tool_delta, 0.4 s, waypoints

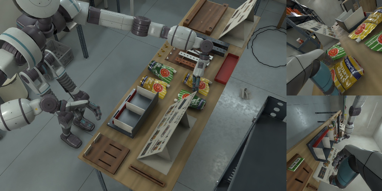R -280 1302 792, 65 52 -54, 64 -1 77, 34, tips 21 31 153, 30 85 154, 5 85 154. L 356 1480 1201, 12 99 -7, 38 2 92, 119, tips 21 13 152, 30 -130 153, 6 -130 155. Base. Camera 1499, -1 81 59, 100 1 0

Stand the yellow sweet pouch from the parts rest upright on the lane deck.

R500500499500499500501t500499500i500499500m500499500 L502502512499500500499t500500500m500500500 B499501500
